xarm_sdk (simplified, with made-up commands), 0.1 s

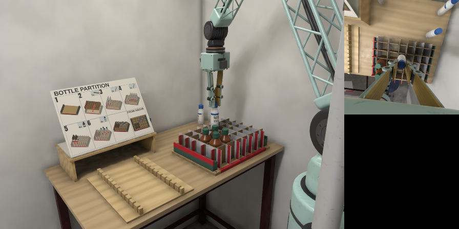R 686 -197 257, -1 0 -100, 0 -100 0, 28. Camera -199 757 620, 75 -58 -31, -62 -78 -4
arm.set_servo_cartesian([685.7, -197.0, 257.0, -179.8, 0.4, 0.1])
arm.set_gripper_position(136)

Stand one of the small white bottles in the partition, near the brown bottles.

arm.set_servo_cartesian([685.6, -196.9, 248.1, -179.9, 0.1, 0.1])
arm.set_gripper_position(96)
